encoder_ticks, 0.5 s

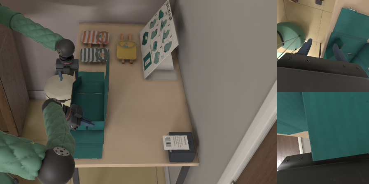R joints 73 18 -121 107 9 -85 121, 694 47 832, 81 -6 -58, 8 100 0, 2. L joints 17 54 -38 116 52 -91 -52, 590 349 840, 0 -1 -100, 100 -9 0, 69. Torso joints 820. Camera 680 -881 2097, 16 65 -74, 99 -14 8
2883,2250,675,3264,2150,1077,3426,2,2246,2664,1617,3372,2645,1007,1456,69,820

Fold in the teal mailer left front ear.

2881,2248,673,3260,2154,1081,3425,0,2302,2577,1585,3343,2612,950,1479,56,818
